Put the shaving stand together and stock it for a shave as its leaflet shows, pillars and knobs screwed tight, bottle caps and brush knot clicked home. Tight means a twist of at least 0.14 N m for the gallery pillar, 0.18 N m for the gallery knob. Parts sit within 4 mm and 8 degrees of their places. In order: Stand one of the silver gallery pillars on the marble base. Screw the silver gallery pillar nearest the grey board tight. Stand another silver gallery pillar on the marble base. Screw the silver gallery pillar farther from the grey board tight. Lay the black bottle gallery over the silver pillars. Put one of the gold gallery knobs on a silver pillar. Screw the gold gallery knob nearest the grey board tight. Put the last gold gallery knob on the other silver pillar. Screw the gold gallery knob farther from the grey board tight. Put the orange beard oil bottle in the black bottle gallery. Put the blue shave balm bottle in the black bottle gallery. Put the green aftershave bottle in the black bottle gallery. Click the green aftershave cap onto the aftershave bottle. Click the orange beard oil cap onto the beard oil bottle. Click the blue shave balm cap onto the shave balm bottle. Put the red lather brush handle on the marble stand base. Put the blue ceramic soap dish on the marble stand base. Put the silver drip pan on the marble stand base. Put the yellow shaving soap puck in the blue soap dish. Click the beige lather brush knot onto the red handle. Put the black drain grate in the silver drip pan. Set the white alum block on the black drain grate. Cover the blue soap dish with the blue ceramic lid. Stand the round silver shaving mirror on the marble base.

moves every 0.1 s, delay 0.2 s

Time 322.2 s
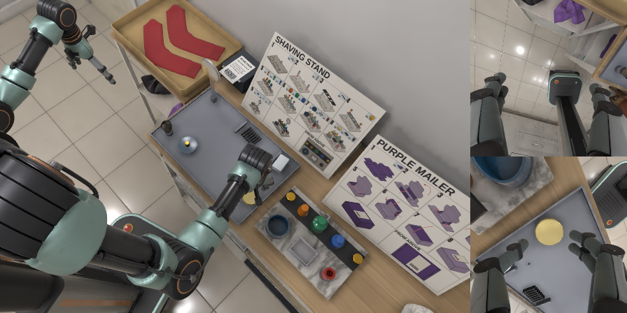C565 R512741332500600500403500476064t500459645i512540646m488540647e469665267 L383711424500600500589500454126t500575645i512426647m488426647e346667355

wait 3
R499506498
R498514498500500501500
R498518499
R498517500
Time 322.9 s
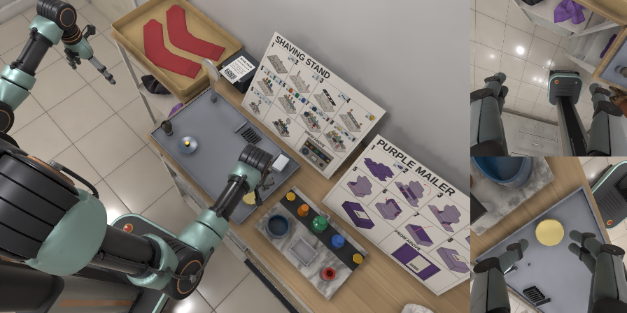C565 R512743331500600500403500476064t500459645i512540646m488540647e469665268 L383711424500600500589500454126t500575645i512426647m488426647e346667355

R499512499
R499505499
hold
hold
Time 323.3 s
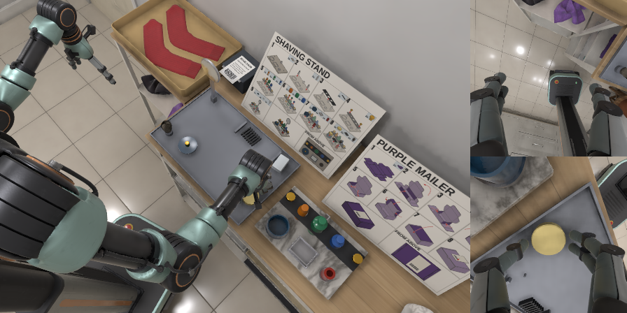C565 R512750331499600500403499476064t500459645i512540646m488540647e468665270 L383711424500600500589500454126t500575645i512426647m488426647e346667355

hold
Rt500504500i500496500m500496500
Rt500505500i500495500m500495500
Rt500505500i500495500m500495500
Rt500505500i500495500m500495500
